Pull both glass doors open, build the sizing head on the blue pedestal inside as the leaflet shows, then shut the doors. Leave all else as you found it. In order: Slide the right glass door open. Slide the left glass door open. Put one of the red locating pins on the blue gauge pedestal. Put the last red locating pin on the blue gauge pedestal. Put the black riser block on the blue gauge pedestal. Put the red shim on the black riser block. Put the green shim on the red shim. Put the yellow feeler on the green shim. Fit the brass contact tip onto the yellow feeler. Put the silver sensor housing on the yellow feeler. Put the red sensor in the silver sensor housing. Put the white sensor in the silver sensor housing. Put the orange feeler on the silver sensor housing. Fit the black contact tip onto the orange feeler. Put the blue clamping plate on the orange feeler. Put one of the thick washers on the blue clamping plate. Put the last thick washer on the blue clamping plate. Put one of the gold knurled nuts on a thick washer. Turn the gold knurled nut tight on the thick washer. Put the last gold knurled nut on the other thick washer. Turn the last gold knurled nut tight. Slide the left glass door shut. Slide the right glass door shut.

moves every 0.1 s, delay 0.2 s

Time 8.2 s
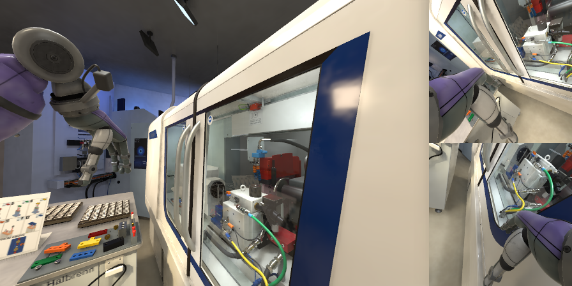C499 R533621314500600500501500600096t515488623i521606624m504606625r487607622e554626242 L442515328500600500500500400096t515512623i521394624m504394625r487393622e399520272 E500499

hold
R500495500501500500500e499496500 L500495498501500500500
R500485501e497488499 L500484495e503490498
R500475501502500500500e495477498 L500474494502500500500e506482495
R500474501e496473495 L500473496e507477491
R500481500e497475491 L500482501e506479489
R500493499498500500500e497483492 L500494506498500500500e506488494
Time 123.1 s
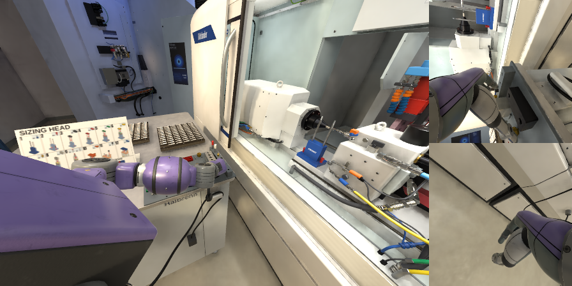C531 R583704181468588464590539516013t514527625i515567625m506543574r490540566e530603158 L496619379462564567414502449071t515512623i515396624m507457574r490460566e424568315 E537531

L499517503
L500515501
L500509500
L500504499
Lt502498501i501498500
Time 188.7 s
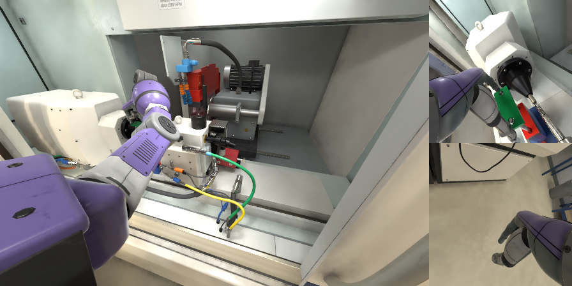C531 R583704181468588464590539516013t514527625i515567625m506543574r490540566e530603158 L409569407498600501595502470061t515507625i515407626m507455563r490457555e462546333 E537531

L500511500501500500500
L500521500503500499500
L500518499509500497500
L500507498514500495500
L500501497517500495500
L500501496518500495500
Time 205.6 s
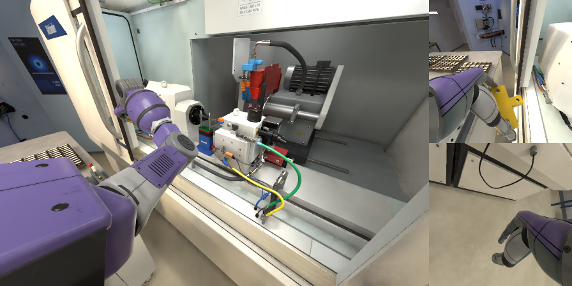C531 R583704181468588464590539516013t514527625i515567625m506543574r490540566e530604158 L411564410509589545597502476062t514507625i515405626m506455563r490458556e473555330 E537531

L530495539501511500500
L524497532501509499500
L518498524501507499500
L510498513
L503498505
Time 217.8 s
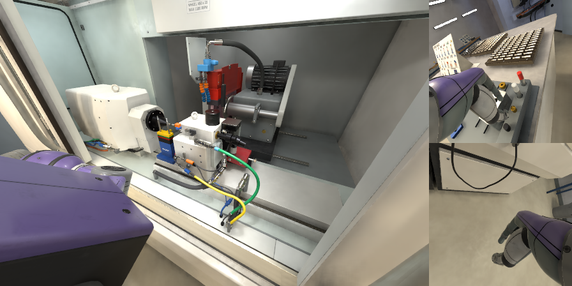C531 R583704181468588464590539516013t514527625i515567625m506543574r490540566e530604158 L326612328488599510595509531011t515472625i515435625m506457575r490460566e429574315 E537531

L500514501
L501509501
hold
hold
hold
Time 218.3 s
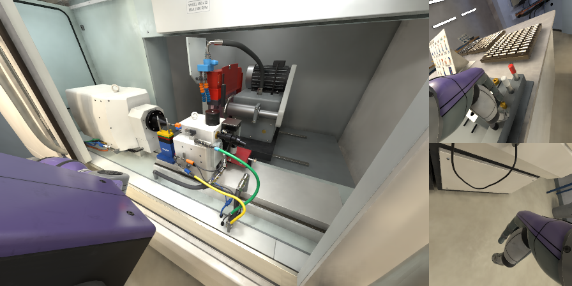C531 R583704181468588464590539516013t514527625i515567625m506543574r490540566e530604158 L326619329487599510595509531011t515472624i515435625m506457575r490460566e428576313 E537531

Lt500494500i500504500
hold
Li500504500
L499501500t500495500i500504500
Lt500495500i500504500
Lt500495500i500503500
Lt501497499i501503499m500500499
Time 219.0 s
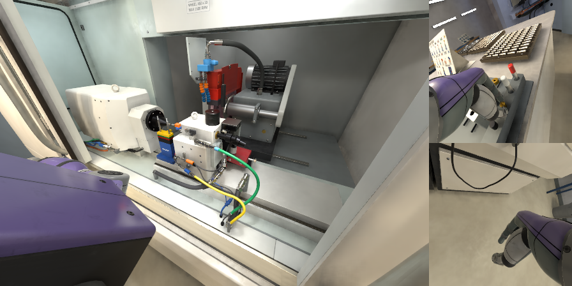C531 R583704181468588464590539516013t514527625i515567625m506543574r490540566e530604158 L326619329487599510595509531002t515465625i515439626m506457575r490460566e428576313 E537531

Lt501493497i501507497m500500498r500500498
Lt501489496i502512496m500500497r500500497
Lt501489496m500500497
Li502510497m500500497r500500497
Lm500500497r500500497
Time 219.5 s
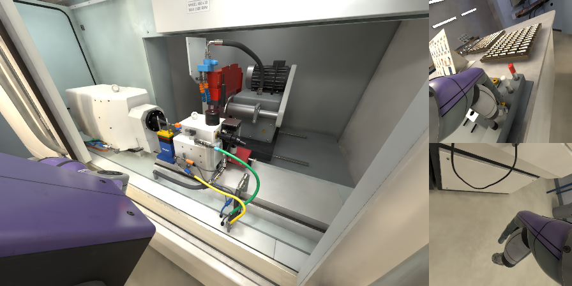C531 R583704181468588464590539516013t514527625i515567625m506543574r490540566e530604158 L326619329487599510595509531000t515464624i516441625m506457573r490460564e428576313 E537531

Lm500500497
Lm500500497r500500497
hold
L500495500m500500497r500499497
L500486500
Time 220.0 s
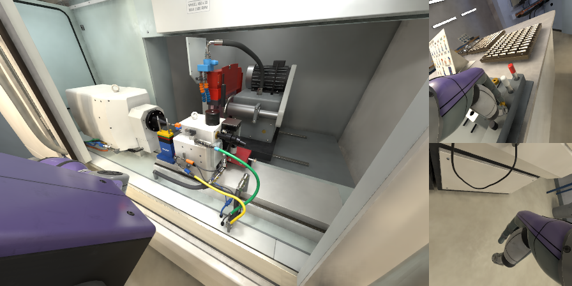C531 R583704181468588464590539516013t514527625i515567625m506543574r490540566e530604158 L326619329487599510595509531000t515464624i516441625m506456568r490460560e428576313 E537531

L500477500m500500497r500499498
L500474499
L499469501m500499498r500499499
L499463505
L498455508
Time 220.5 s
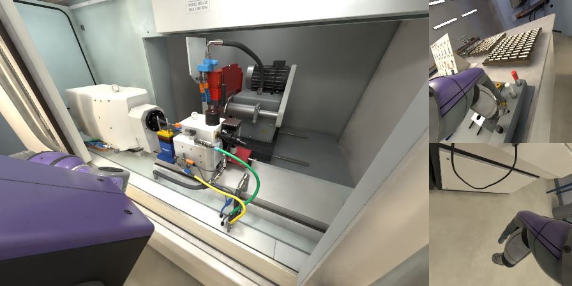C531 R583704181468588464590539516013t514527625i515567625m506543574r490540566e530604158 L326610329487599510595509531000t515464624i516441625m506456564r490459557e428572315 E537531

L497451510
L496449513501499500500
L496449514
L496449516501499499500
L496450518
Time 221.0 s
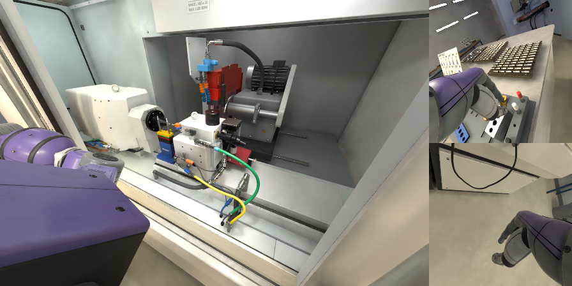C531 R583704181468588464590539516013t514527625i515567625m506543574r490540566e530604158 L324586334487599510594509532001t515464624i516441625m506455564r490458556e423561318 E537531

L496454520500499500500
L495458521500499500500
L495467521501499500500t502490497m500500499r499499499
L496474519501499500500
L497484514501499500500
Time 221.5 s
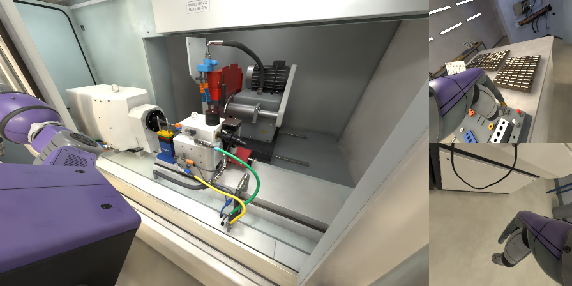C531 R583704181468588464590539516013t514527625i515567625m506543574r490540566e530604158 L322562344487599509594509534001t515464624i516441625m506455564r490458556e413545315 E537531

hold
hold
hold
hold
hold
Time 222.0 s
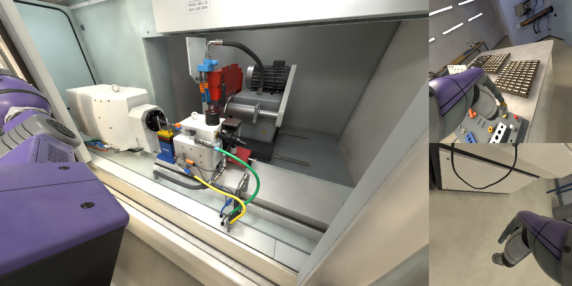C531 R583704181468588464590539516013t514527625i515567625m506543574r490540566e530604158 L321557348487599510593509535001t515464624i516441625m506455563r489457555e409539313 E537531

B500498496
B502494484
L501499500 B504487466
B506481449
L503498501 B507475437
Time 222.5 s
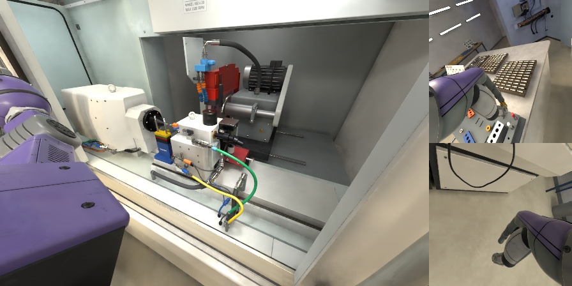C531 R584704181468588464591539516013t514527625i515567625m506543574r490540566e531604159 L321557348487599510593508535001t515464624i516441625m506455563r489457555e410539313 E537531

B507473431
B507473432
B507476437
B506480447
B504486462
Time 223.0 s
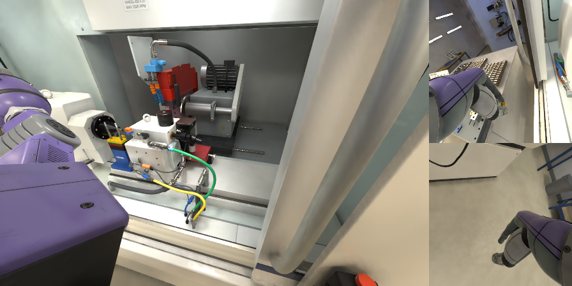C531 R583704181468588464590539516013t514527625i515567625m506543574r490540566e530604159 L321557348487599510593509535001t515464624i516441625m506455563r489457555e409539313 E537531

B502493481
B498501489
B492510482
B485519464
B480526447
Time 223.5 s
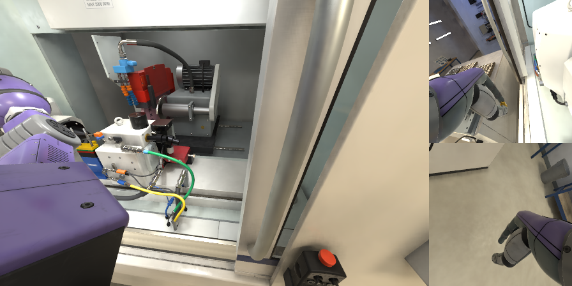C531 R583704181468588465590540516013t514527625i515567625m506543574r490540566e530604159 L321556348487599510593509535001t515464624i516441625m506455563r489457555e408539313 E537531

B476531435
B474534430
B475533432
Lt503489497 B477530437
B481524450
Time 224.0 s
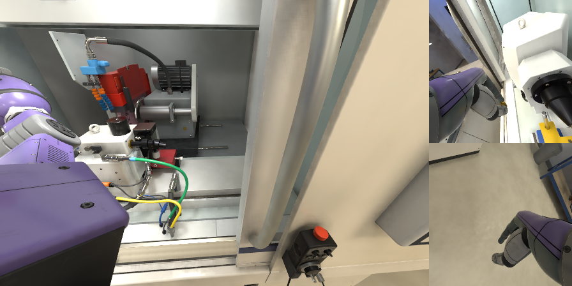C531 R583704181468588464590539516013t514527625i515567625m506543574r490540566e530604159 L321557349487599510593509535001t515464624i516441625m506455563r489457555e409539313 E537531

B487516467
B494508484
hold
hold
hold
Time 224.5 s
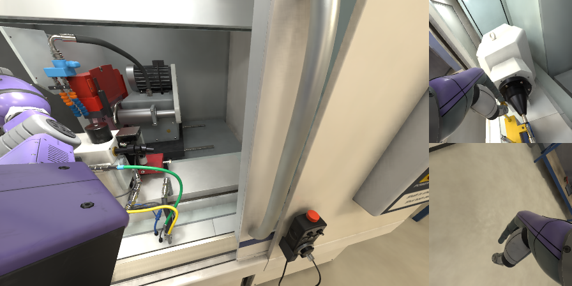C531 R583704181468588465591539516013t514527625i515567625m506543574r490540566e531604158 L321557349487599510593509535001t517464624i516441625m506455563r489457555e410539313 E537531

hold
hold
hold
Lt501490496
hold
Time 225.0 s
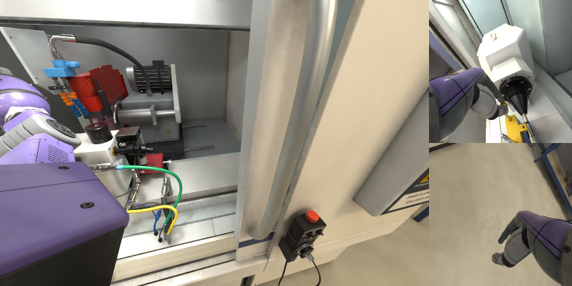C531 R583704181468588464590539516013t514527625i515567625m506543574r490540566e530604158 L321557349487599510593509535001t517464624i516441625m506455563r489457555e409539313 E537531

hold
hold
L501513501
L501527503500500499500
L502540505500500498500
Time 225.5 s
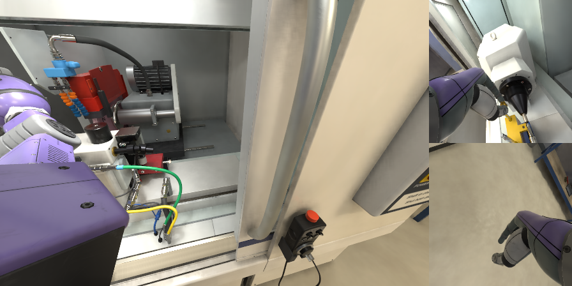C531 R583704181468588464590539516013t514527625i515567625m506543574r490540566e530604159 L321558349487599510593509535001t517464624i516441625m506455563r489457555e410540313 E537531

L501544504
L502545502499500499500
L501538501t500490497
L500530501
L500522501
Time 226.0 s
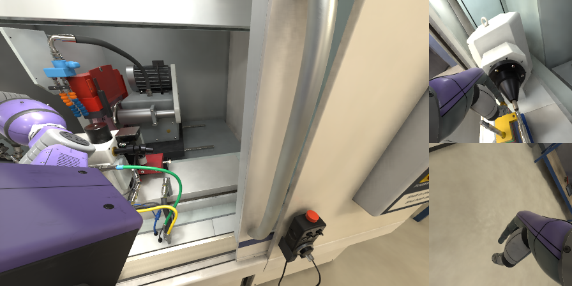C531 R583704181468588464590539516013t514527625i515567625m506543574r490540566e530604158 L322579350490599510594506535001t516464624i516441625m506455563r489457555e413550315 E537531

L500512501
L500505501
hold
hold
Lt501488496i501512495
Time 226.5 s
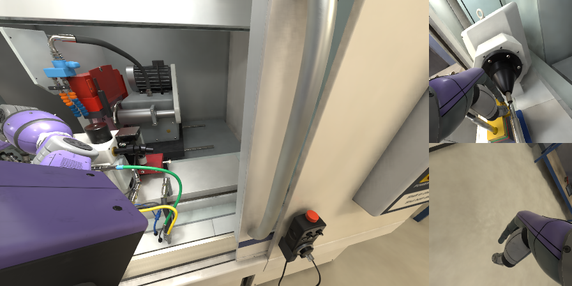C531 R583704181468588464590539516013t514527625i515567625m506543574r490540566e530604158 L322586351489599510594507535001t516464624i516441625m506455563r489457555e414552314 E537531

L500501500t501486496i502514495
L500503500t501485495i502514495
L500505501
L500505501
L500505500
L500505499
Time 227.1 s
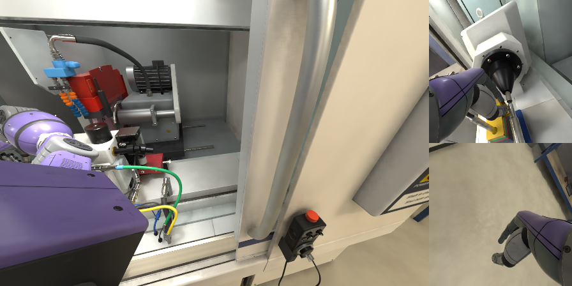C531 R583704181468588464590539516013t514527625i515567625m506543574r490540566e530604158 L322587351489599510594507535000t515464624i516441625m506455563r489457555e413553314 E537531

hold
L500501500
hold
hold
hold
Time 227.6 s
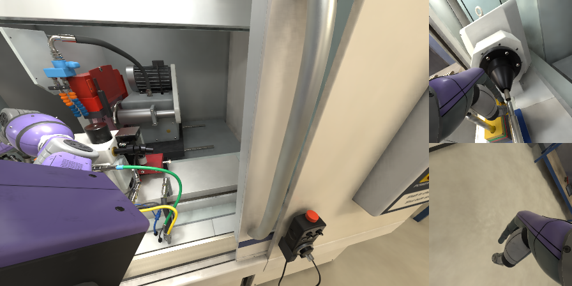C531 R583704181468588464590539516013t514527625i515567625m506543574r490540566e530604158 L322588351489599510594507535000t515464624i516441625m506455563r489457555e414553314 E537531

L500502500t503478491i504522490m500500501r501500501
L500504500t504471486i506529485
L500506500t504470486
L500507500
L500509501i506529485m500500499
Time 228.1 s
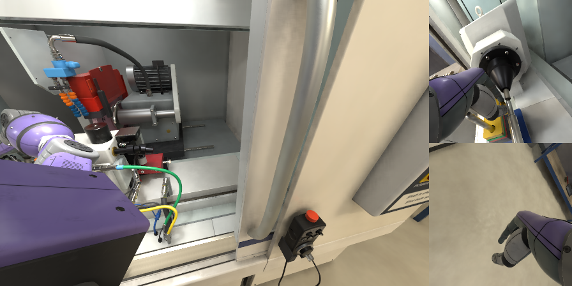C531 R583704181468588464590539516013t514527625i515567625m506543574r490540566e530604159 L322589351489599510593507535000t516463624i516442625m506455563r490457556e414554314 E537531

L500510501
L500511501
L500513501500500499500
L500514501
hold
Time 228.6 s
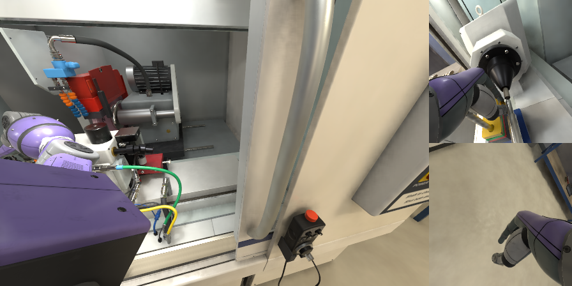C531 R583704181468588464590540516013t514527625i515567625m506543574r490540566e530604159 L321590350488599510593507535000t516463624i516442625m507455562r490457556e413554314 E537531

L499502501
hold
L499503501500500500500
hold
hold
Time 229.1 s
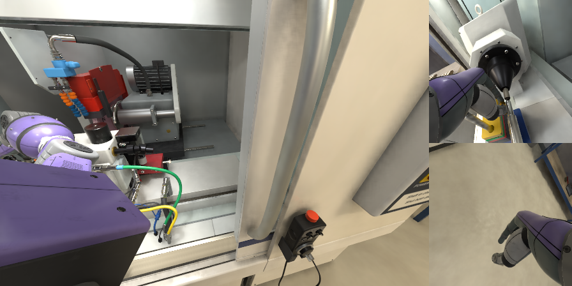C531 R583704181468588464590539516013t514527625i515567625m506543574r490540566e530604158 L321590350489599511593507535000t516463624i516442625m507455562r490457556e414554314 E537531

hold
L500504500499500499500
L500506501
L500508501
L500510501
